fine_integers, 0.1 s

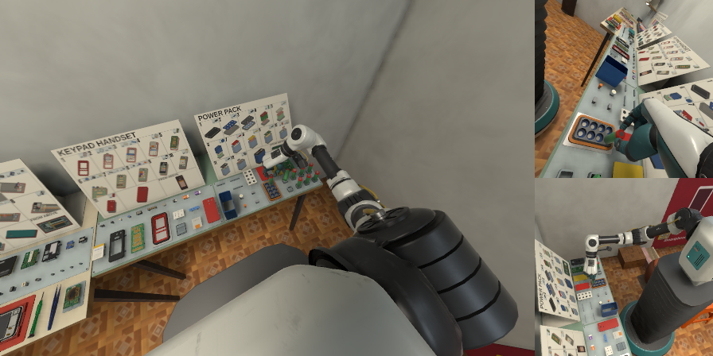R 449 -274 880, 2 2 -100, 34 94 3, 6, tips 15 32 124, 16 62 126, 7 45 63, -10 42 56, -22 42 51. Base. Head -29 54. Camera 58 -40 1506, 50 -28 -82, -48 -88 0
44908,-27417,88044,5323,30758,365,626,1534,3245,12429,1568,6240,12553,673,4503,6305,-1043,4243,5581,-2211,4227,5078,0,0,0,-5002,9500

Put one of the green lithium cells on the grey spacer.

44906,-27415,88058,5320,30743,379,881,1528,3095,12418,1595,6394,12536,670,4454,6329,-1065,4265,5569,-2169,4227,5061,3,-15,-1,-4975,9507
